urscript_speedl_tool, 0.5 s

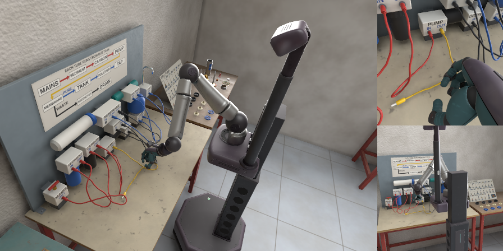R -95 981 868, -34 87 -35, -46 17 87, 13, tips 17 27 106, 17 67 108, 6 43 74, -10 41 66, -22 39 59. Base. Camera 1161, 9 62 78, 99 -14 0

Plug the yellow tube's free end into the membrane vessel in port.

speedl(in_tool([0.040, 0.012, 0.166, 0.32, -0.05, -1.00]), a=5)
rq_move(220)
set_thumb([0.000, 0.000, 0.000])
set_index([0.000, 0.000, 0.000])
set_middle([0.000, 0.000, 0.000])
set_ring([0.000, 0.000, 0.000])
set_little([0.000, 0.000, 0.000])
set_base([0.000, 0.000, 0.000])
